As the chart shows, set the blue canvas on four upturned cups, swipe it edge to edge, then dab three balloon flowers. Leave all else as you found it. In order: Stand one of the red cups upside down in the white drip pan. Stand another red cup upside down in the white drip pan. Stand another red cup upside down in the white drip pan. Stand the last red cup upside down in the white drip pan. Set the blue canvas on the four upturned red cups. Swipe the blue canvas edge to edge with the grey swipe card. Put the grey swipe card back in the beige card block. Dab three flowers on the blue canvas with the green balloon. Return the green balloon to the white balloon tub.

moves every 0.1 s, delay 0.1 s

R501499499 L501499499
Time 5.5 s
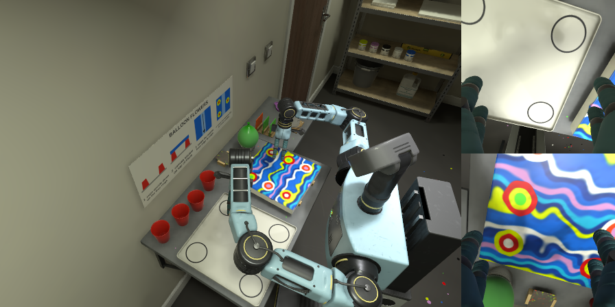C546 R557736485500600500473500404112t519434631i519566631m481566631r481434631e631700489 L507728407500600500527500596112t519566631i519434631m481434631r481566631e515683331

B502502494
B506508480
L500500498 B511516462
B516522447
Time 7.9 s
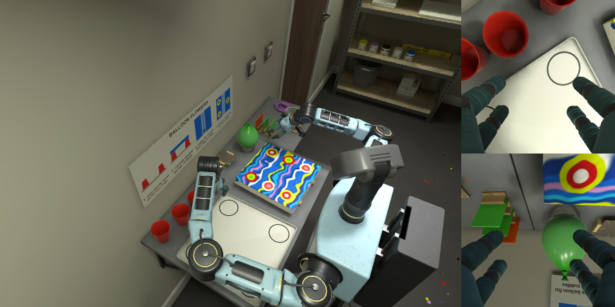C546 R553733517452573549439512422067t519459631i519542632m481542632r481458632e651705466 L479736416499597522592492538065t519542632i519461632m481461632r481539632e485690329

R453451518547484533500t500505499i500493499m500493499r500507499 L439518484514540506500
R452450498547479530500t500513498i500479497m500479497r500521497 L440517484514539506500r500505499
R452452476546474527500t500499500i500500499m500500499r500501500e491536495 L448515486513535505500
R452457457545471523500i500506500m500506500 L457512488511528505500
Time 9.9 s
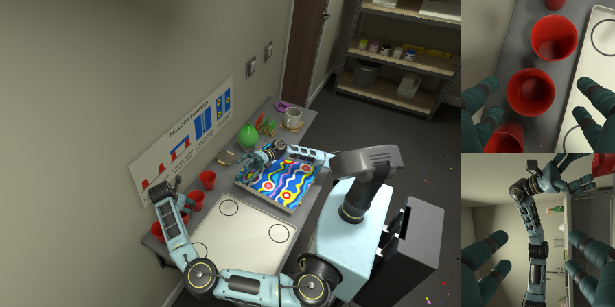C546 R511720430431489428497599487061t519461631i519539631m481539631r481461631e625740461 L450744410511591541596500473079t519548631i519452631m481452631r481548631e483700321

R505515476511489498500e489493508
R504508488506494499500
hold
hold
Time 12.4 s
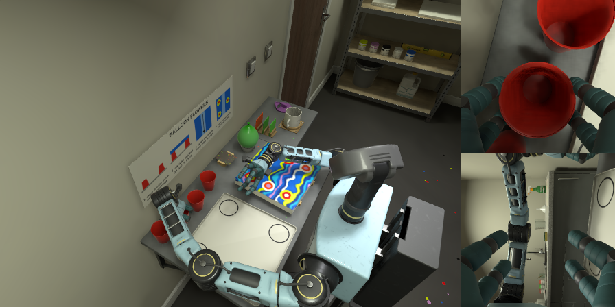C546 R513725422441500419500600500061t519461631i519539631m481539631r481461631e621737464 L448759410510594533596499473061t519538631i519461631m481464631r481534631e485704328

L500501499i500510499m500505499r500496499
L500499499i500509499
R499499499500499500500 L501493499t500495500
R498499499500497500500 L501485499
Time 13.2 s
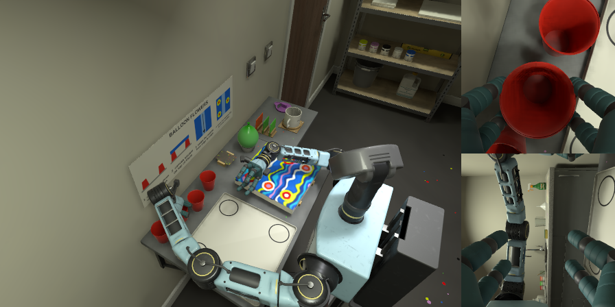C546 R512725422444500417500600500061t519461631i519539631m481539631r481461631e619738464 L447751410514593535597495476060t519538631i519462631m481465631r481534631e485702328

R500500499500499500500 L508454497507484468500
L516462495508483464500
L528472494509482462500
L537481491509482461500
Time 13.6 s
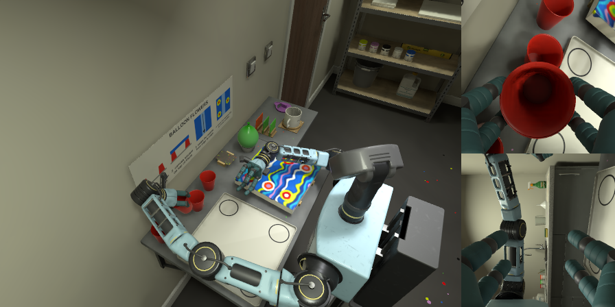C546 R512725422445500417500600499061t519461631i519539631m481539631r481461631e618738464 L450736410537581546593463490060t519538631i519462631m481465631r481534631e485698332

R501499499 L545486489509481461500
L549489488508481460500
L552490488508481460500
L553491488509482460500
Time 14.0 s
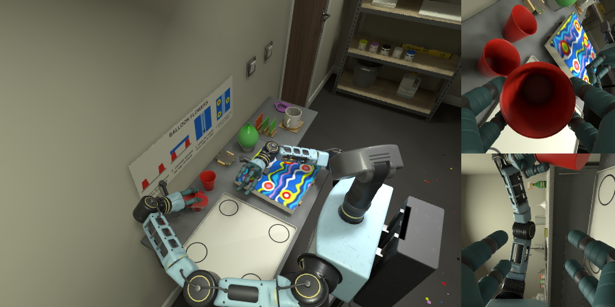C546 R512725422445500417500600500061t519461631i519539631m481539631r481461631e618738464 L464731408554556563570429503060t519538631i519462631m481465631r481534631e483707317

L553491489509482460500e514535441
L553491489509482460500e518532443
L552491489509482461500
L549493490508483464500
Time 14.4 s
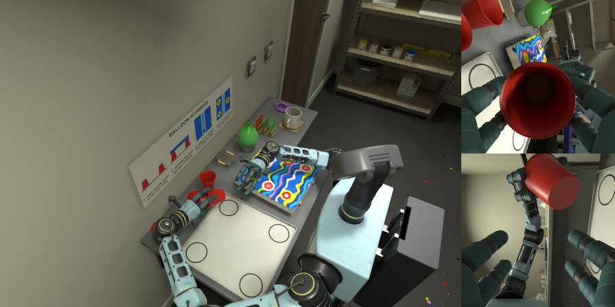C546 R512725422445500417500600500061t519461631i519539631m481539631r481461631e618738464 L480728406557525578534406505060t519538631i519462631m481465631r481534631e487719299

L540494492506486471500
L530496494505490478500
L519497496503494486500
L510499498
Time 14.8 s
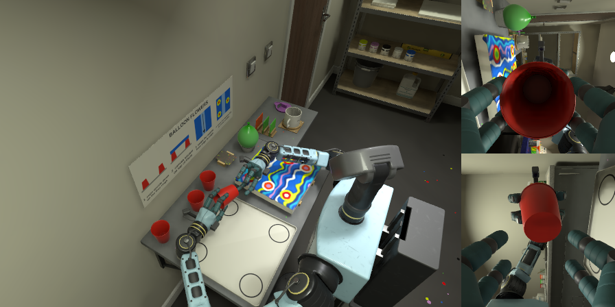C546 R512725422445500417500600500061t519461631i519539631m481539631r481461631e618738464 L492725404548503587504400501060t519538631i519462631m481465631r481534631e493725285

hold
hold
hold
hold
hold
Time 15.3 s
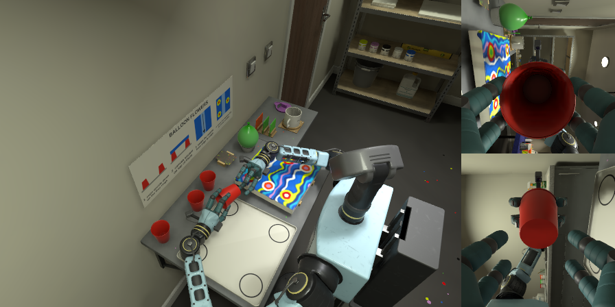C546 R512725422445500417500600500061t519461631i519539631m481539631r481461631e618738464 L493725404547500588499400500060t519538631i519462631m481465631r481534631e495727284

hold
R502499499
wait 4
R496500496
R491500491500499500500t500504500i500496500m500496500r500504500
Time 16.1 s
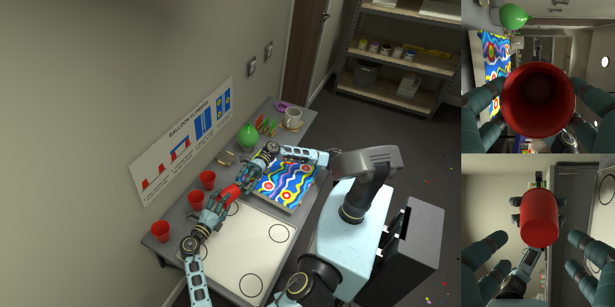C546 R512725422445500417500600500061t519461631i519539631m481539631r481461631e618738464 L493725404547500588499400500060t519538631i519462631m481465631r481534631e495727284

R482500484i500494500m500494500r500505500
R476500479500498500500i500496500m500496500r500504500
R476500479t500503500i500495500m500495500r500505500
R481499482t500505500i500496500m500496500r500505500
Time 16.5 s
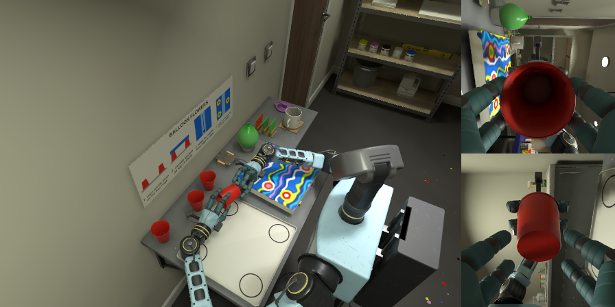C546 R506725417446499416500600499053t519465631i519535631m481535631r481465631e613740463 L493725404547500588499400500060t519538631i519462631m481465631r481534631e495727284

R489499488t500512500i500488500m500488500r500512500
Rt500501500i500498500m500498500r500503499
Rt500502499i500494499m500495499r500506498
Rt500503498i500492498m500495498r500505498 Lt500496500i500506500m500503500r500497500
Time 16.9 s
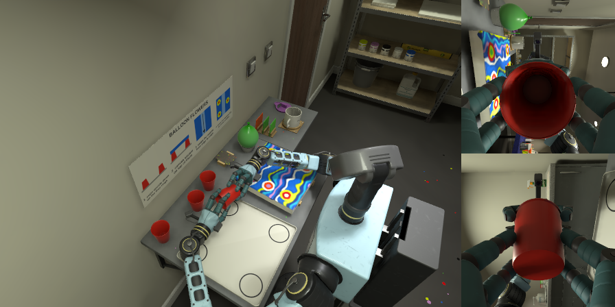C546 R502725413447500416500600499045t519469631i519531631m481529631r481472631e607741462 L493725403547500588499400500060t519538631i519462631m481466631r481534631e495727283

Rt500504499m500495499 Lt500499500i500502500m500501500r500499500
Lt500501500i500499500m500499500r500501500
Lt500503500i500497500m500497500r500503500
Lt500505500i500495500m500495500r500505500
Lt500505500i500495500m500492500r500509500
Lt500502500i500498500m500494500r500507500
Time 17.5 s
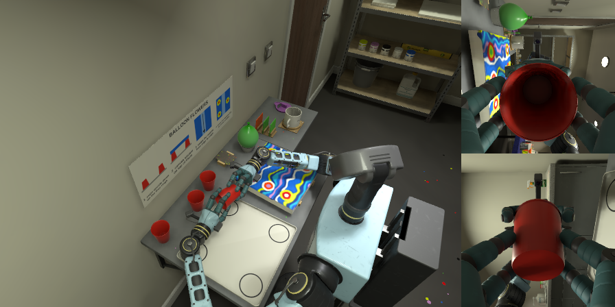C546 R502725413446500416500600499044t519470630i519530631m481528630r481472630e607741462 L493725404547500588499400500067t519542631i519458631m481462631r481538631e495727284

Lr500504500
Lt500505500i500495500m500494500r500506500
R505500503 L497499496m500494500
R509500505501500499500 L492500493499500501500
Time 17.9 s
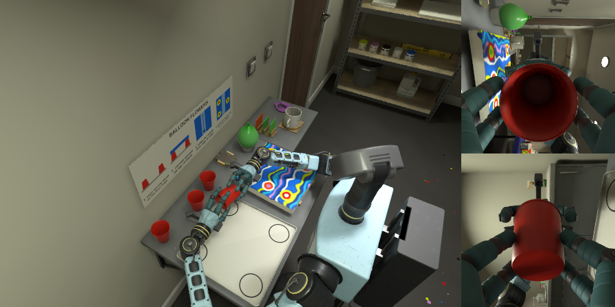C546 R502725413446500416500600499044t519470630i519530631m481528630r481472630e607741462 L493725404547500588499400500075t519546631i519455631m481455631r481545631e495727284

R514502502504501496500 L483501488496499504500
R518504493507501491500 L474503485492498508500
R518508476512502483500 L465506484485497514500
R516512459517503476500 L458509486478496519500
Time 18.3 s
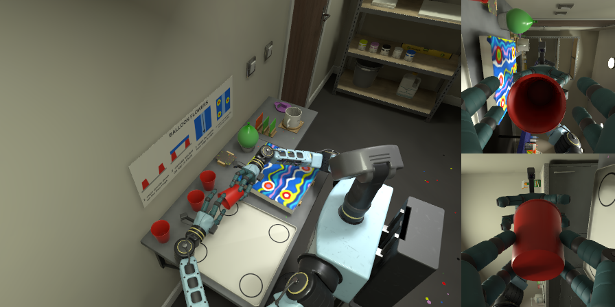C546 R506726413446507416506600504044t519470630i519530631m481528630r481472630e610739464 L488726400546507588504400505080t519548631i519452631m481452631r481547631e495725282

R513515445521503471500 L454510488473495523500
R512516437523504468500 L452512490469494525500
R511517434524505467500 L451512491468493527500
R510517433525506467500 L451513492468493527500
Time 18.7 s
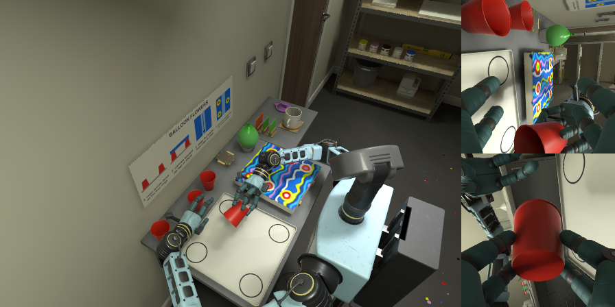C546 R510732396451541423536590524044t519470630i519530631m481528630r481472630e607728470 L473731396537541583526409533080t519548631i519452631m481452631r481547631e490715283

R509517433525506466500 L451513492468493528500
R508517432526506466500 L452513493467493528500
R508518432526506466500 L452513493467493528500
R509518431526505467500 L452513493467493528500
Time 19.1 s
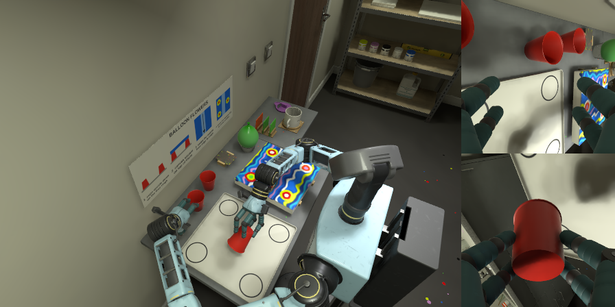C546 R513739375469574441567561542044t519470630i519530631m481528631r481472630e581722466 L457736393514575564545437563080t519548631i519452631m481452631r481547631e485706289

R509519432526505467500 L454513493468493528500
R510520434525505468500 L456513494469493528500
R509525442521504472500 L462512496473494524500
R508529454517503478500 L470510497478495520500
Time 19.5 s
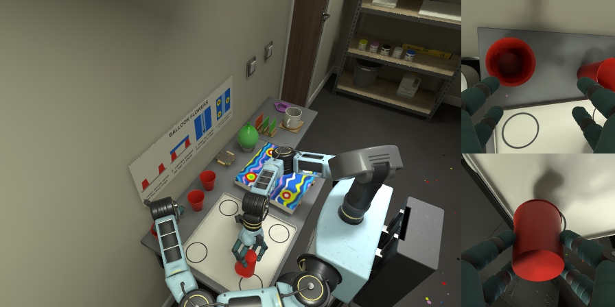C546 R516746355498594466584520550044t519470630i519530631m481528631r481472630e553714443 L441741390486593535552477582080t519548631i519452631m481452631r481547631e482699301

R506532470510502486500 L482506499485497513500
R505530483505501493500 L492503501491499508500
R503524493 L498501501
R502516497
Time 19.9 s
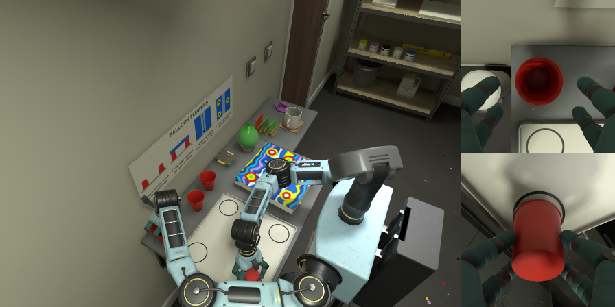C546 R518756345513597477587500549044t519470630i519530631m481528631r481472630e546712425 L434743389472594518551498586080t519548631i519452631m481452631r481547631e482696309

hold
hold
hold
hold
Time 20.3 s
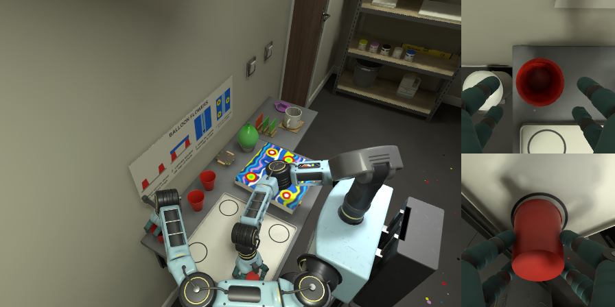C546 R518759344513597477587500549044t519470630i519530631m481528631r481472630e546714424 L434744389471594518551500586080t519548631i519452631m481452631r481547631e482696310

Rr500504500
hold
R502500501 L502499501
L502499502
hold
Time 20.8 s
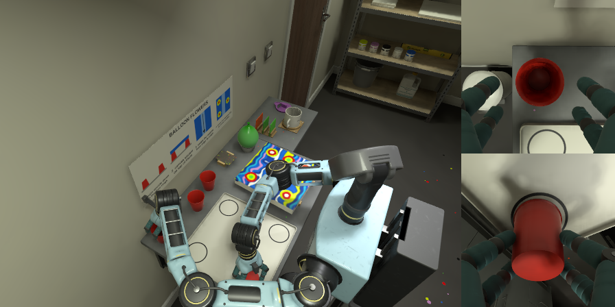C546 R518759345513597477587500549044t519470631i519530631m481528631r481472631e546714424 L434744389471594518551500586080t519548631i519452631m481452631r481547631e482696310

R501499501
R501499501
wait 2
Rt500502500i500496500m500498500r500502500 L500505501t500499500i500501500m500501500
Rt499500500i500501500m500501500r500500499 L498511502
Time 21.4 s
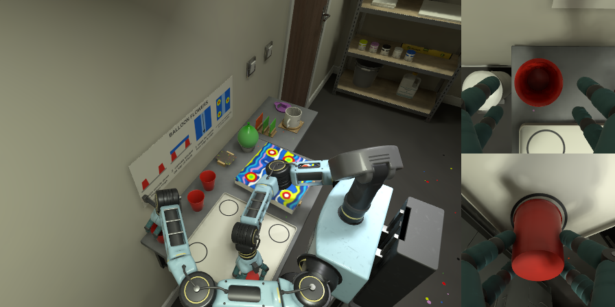C546 R518759345513597477587500549044t519470631i519530631m481528631r481472631e546714425 L434744390471594518551500586080t519548631i519452631m481452631r481547631e482696310

Rt500498500i500502500m500502500r500498500 L496521503
Rt500496500i500504500m500504500r500496500 L495529504t500494500i500505500m500505500r500494500
Rt500491500i500508500m500510500r500489500 L495533503i500505500m500506500
L497533503t500498500i500502500m500502500r500498500
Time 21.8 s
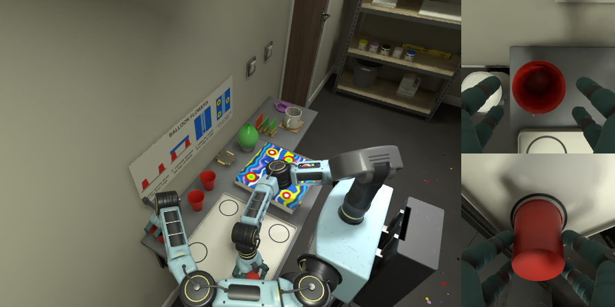C546 R518759345513597477587500549048t518468631i519532631m481530631r481470631e546714425 L433749390471594518551500586076t519546631i519454631m481453631r481547631e482698312

Rt500496500r500493500 L499527502t500495500i500508500m500508500r500492500
L501519501t500495500i500505500m500505500r500495500
Rr500499500 L501511500t500488500i500512500m500512500r500488500
Lt500491500i500508500m500508500r500492500
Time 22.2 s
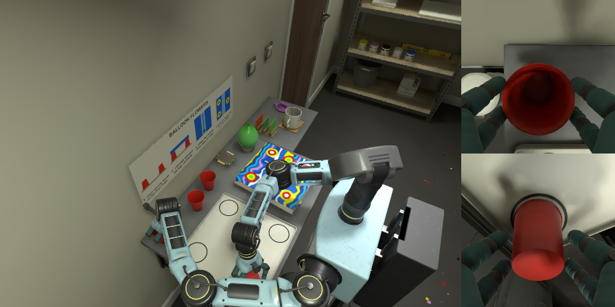C546 R518759345513597477587500549062t518461631i519539631m481538631r481461631e546714425 L431758391471594518551500586064t519540631i519460631m481460631r481539631e482702313

L501501500t500497500
R501499500 Lt500497499i500509499m500508499r500492499
R501493500
R501486502500500501500 Li500508499r500493499
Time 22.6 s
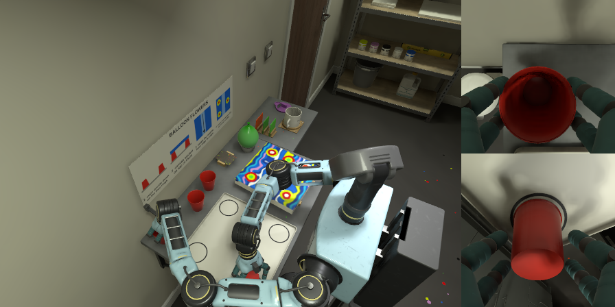C546 R518759345513597477587500549062t518461631i519539631m481539631r481461631e546714425 L431760391471594518551500586056t519536631i519463631m481464631r481536631e482703313

R499476510498500504500e502495512 L501499500t500496500i500507499
R497469520495500509500 L501496500
R493467538491500516500 L502488501501500500500
R489470553488500523500 L504478502502500499500
